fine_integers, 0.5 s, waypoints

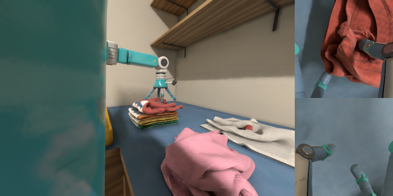R 489 -322 164, 0 -1 -100, -96 29 0, 34, tips 0 -24 123, 91 0 113, 0 24 123, -96 0 109. L 486 543 90, 0 -1 -100, -44 -90 1, 60, tips 0 37 123, 92 0 113, 0 -37 123, -93 0 111. Base. Head 60 9. Camera 125 80 193, 50 85 -15, 86 -51 0
48920,-32209,16405,18658,-25250,77,3378,0,-2361,12300,9139,0,11271,0,2357,12318,-9623,0,10858,48616,54268,8992,30547,-7011,-48,6026,0,3679,12336,9163,0,11252,0,-3687,12318,-9303,0,11134,0,0,0,10393,1496

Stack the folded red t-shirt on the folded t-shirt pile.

48893,-32218,16419,18659,-25252,79,3374,0,-2356,12303,9511,0,10920,0,2334,12309,-9636,0,10845,48356,54105,13237,30328,-7889,-51,5969,0,3643,12330,9595,0,10825,0,-3665,12311,-9714,0,10740,0,0,-2,10375,1507
